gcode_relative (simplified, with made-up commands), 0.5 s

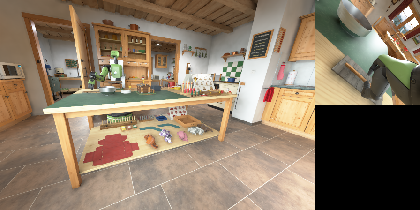R 736 -239 788, 3 -23 -97, 99 14 0, 10, tips 17 29 106, 18 65 108, 7 44 74, -10 40 66. Base. Camera 2211 226 988, -93 24 -27, 25 97 2

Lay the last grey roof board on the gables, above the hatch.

G91 G1 X0.1 Y-0.2 Z-16.9 A0.3 B-0.1 C0.2 S9.3
M100 (index) 0.0 0.5 -0.2
